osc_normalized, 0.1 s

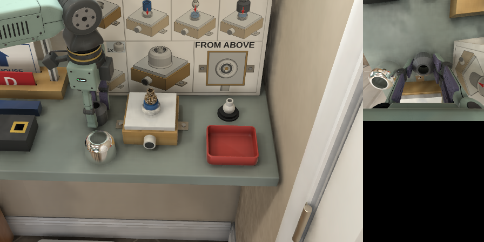R 691 -299 26, 0 0 -100, 94 -34 0, 45. Camera 1 -317 691, 67 -16 -72, -23 -97 1

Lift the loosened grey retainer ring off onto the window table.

[0.000, 0.000, 0.000, 0.000, 0.000, 0.000, 0.02]
